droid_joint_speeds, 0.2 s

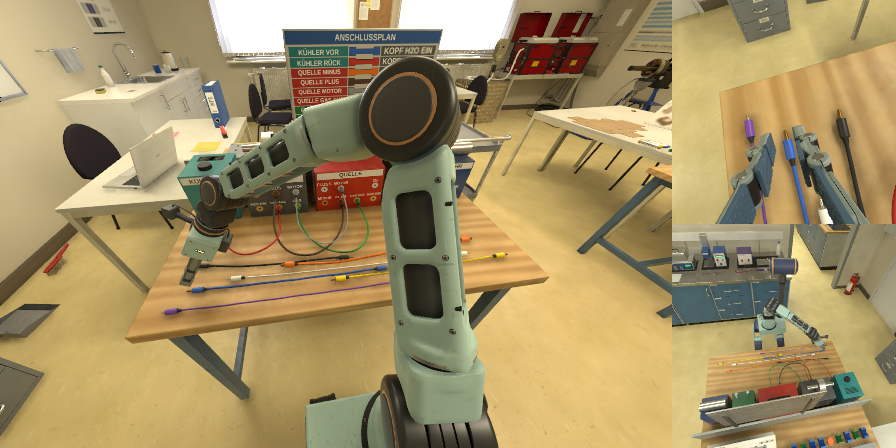R joints 7 32 57 107 -3 29 -47, 398 436 80, 2 57 -82, 100 -2 1, 25. Torso joints 253. Base. Head -9 41. Camera 3 122 547, 74 -11 -66, -15 -99 0

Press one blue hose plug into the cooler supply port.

[-0.02, 0.03, -0.02, 0.02, -0.02, -0.04, 0.00, 0.82, 0.000, 0.000, 0.000, 0.00, 0.00, 0.00]
